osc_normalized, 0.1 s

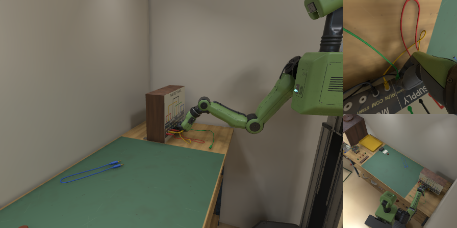R 651 -251 55, 72 -59 -38, 14 65 -75, 0, tips 14 38 124, 16 57 125, 7 45 62, -10 43 56. Base. Camera 520 916 478, 14 -95 -28, -99 -15 1

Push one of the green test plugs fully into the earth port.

[-0.006, 0.002, -0.003, 0.000, 0.000, 0.000, 0.99, -0.001, -0.012, 0.009, -0.003, 0.009, 0.006, 0.000, 0.000, 0.000, 0.000, 0.000, 0.000, 0.000, 0.000, 0.000]
